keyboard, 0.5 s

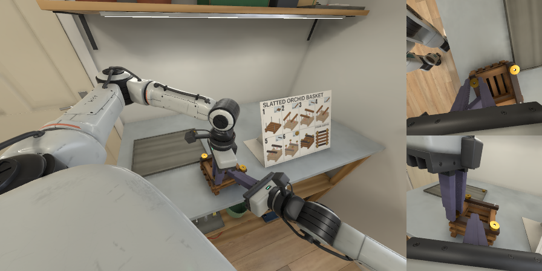R 103 426 294, -52 41 75, 82 0 57, 0. L 49 425 275, 0 100 0, -21 0 98, 24. Base. Head 43 40. Camera 525, 0 64 77, 100 0 0

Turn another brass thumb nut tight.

L> r1 w1 z11
